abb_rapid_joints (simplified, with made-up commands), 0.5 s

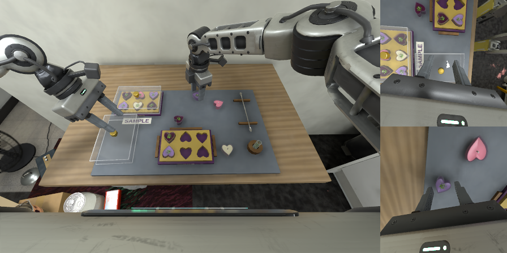R joints 88 2 -117 52 -74 68 -69, 544 -30 44, 0 0 -100, -89 -45 0, 51. L joints 92 73 -102 121 -74 66 -57, 345 218 135, -7 -42 -91, -99 16 1, 46. Torso joints 441. Base. Head 0 58. Camera 109 0 480, 53 0 -85, 0 -100 0
T_ROB_R: MoveAbsJ [87.9,2.0,-116.6,51.8,-74.4,67.9,-69.4], v10, fine, tool0;
T_ROB_R: g_MoveTo 51.2;
T_ROB_L: MoveAbsJ [91.5,73.1,-102.2,120.6,-73.7,66.2,-57.5], v10, fine, tool0;
T_ROB_L: g_MoveTo 46.3;
Set_torso [441.3];
Set_base [0.0,0.0,0.0];
Set_head [0.0,58.0];

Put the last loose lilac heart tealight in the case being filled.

T_ROB_R: MoveAbsJ [87.0,1.7,-116.9,51.4,-75.1,66.8,-69.2], v20, fine, tool0;
T_ROB_R: g_MoveTo 34.2;
